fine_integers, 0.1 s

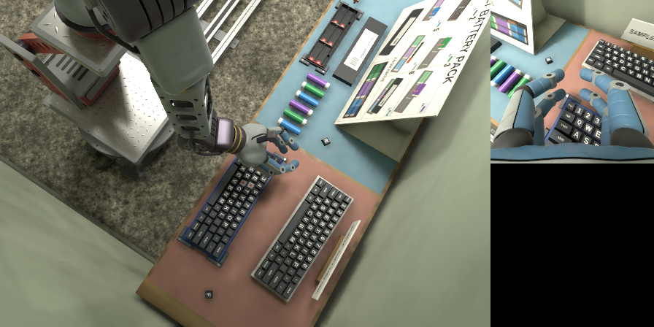R 735 -36 78, 68 39 -62, 51 -86 2, 22, tips 18 -19 146, 18 19 147, -18 19 147, -18 -19 147. Camera 771 -305 926, -13 23 -97, 84 54 2
73533,-3638,7759,-25527,-7032,-12466,2179,1842,-1865,14639,1842,1914,14672,-1842,1923,14658,-1842,-1904,14676

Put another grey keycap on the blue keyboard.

75622,-107,7741,-24439,-8844,-11937,2101,1842,-1847,14642,1842,1844,14674,-1842,1889,14662,-1842,-1868,14679
